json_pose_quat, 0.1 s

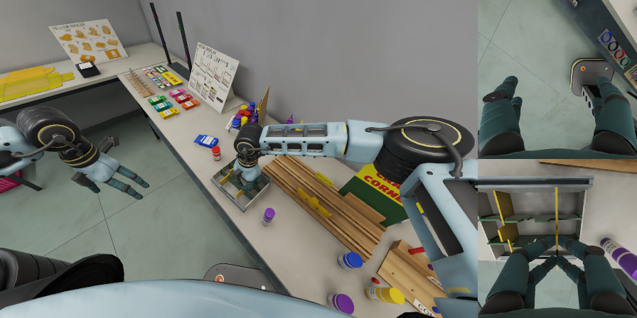R 418 30 88, -1 0 -100, -59 -81 1, 0, tips 19 -7 131, 19 6 131, -19 4 131, -19 -7 131. L 299 388 181, 0 0 -100, 0 -100 0, 112, tips 19 66 131, 19 -66 131, -19 -66 131, -19 66 131. Base. Camera 128 13 596, 62 9 -78, 15 -99 0
{"right": {"position": [0.418, 0.030, 0.088], "rotation": [0.003, 0.951, -0.309, -0.003], "gripper": 0.000, "thumb": [0.019, -0.007, 0.131], "index": [0.019, 0.006, 0.131], "middle": [-0.019, 0.004, 0.131], "ring": [-0.019, -0.007, 0.131]}, "left": {"position": [0.299, 0.388, 0.181], "rotation": [0.001, 1.000, 0.000, -0.001], "gripper": 0.112, "thumb": [0.019, 0.066, 0.131], "index": [0.019, -0.066, 0.131], "middle": [-0.019, -0.066, 0.131], "ring": [-0.019, 0.066, 0.131]}, "base": [0.000, 0.000, 0.000]}

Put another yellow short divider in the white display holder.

{"right": {"position": [0.419, 0.029, 0.081], "gripper": 0.001, "thumb": [0.019, 0.005, 0.125], "index": [0.019, -0.014, 0.120], "middle": [-0.019, -0.016, 0.120], "ring": [-0.019, 0.011, 0.121]}, "left": {"position": [0.299, 0.389, 0.181], "rotation": [0.000, 1.000, 0.000, -0.001]}}
